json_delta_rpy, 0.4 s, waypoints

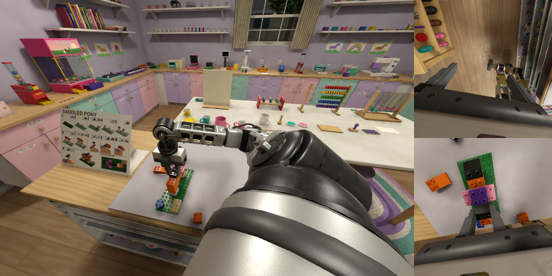R 399 -319 117, 1 0 -100, -94 -34 0, 30. L 351 395 376, 0 0 -100, 0 -100 0, 110. Base. Head -58 36. Camera 85 -74 561, 43 -69 -59, -85 -53 0

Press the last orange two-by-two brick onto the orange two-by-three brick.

{"right": {"position": {"x": 0.1, "y": -0.2, "z": 4.7}, "grip": 0.41}, "left": {"position": {"x": 0.7, "y": -0.6, "z": 0.3}, "rotation": {"roll": 0.0, "pitch": 0.1, "yaw": 0.0}}, "head": {"pan": 0.1, "tilt": 0.0}}
